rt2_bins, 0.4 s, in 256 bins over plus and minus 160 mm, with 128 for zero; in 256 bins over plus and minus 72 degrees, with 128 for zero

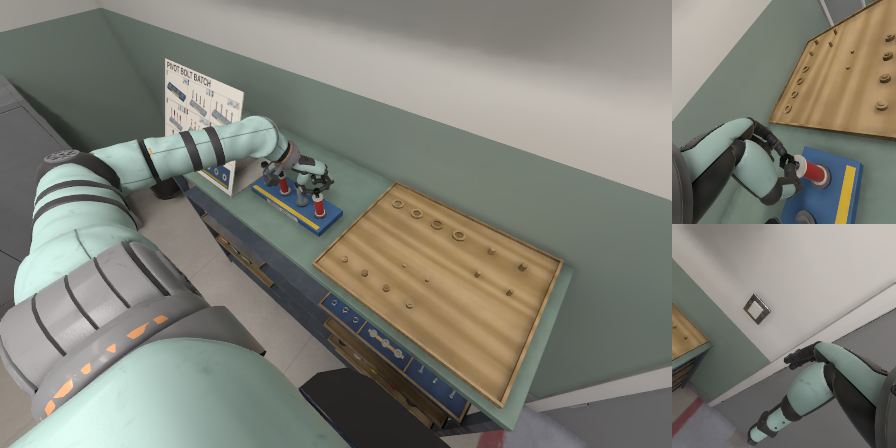R 405 -351 507, 0 0 -100, 100 0 0, 81, tips 13 -10 103, 18 89 104, 3 90 105. L 429 428 104, -1 0 -100, -85 53 0, 6, tips 15 -25 91, 15 -51 91, 6 -37 54. Base. Head 40 47. Camera 97 52 583, 45 44 -77, 64 -76 -6

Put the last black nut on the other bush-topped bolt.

0 128 128 128 128 128 128 0 128 128 128 128 128 128 128 128 128 128 128 123 128 128 128 255 128 128 128 128 128 128 128 128 128 128 128 128 128 128
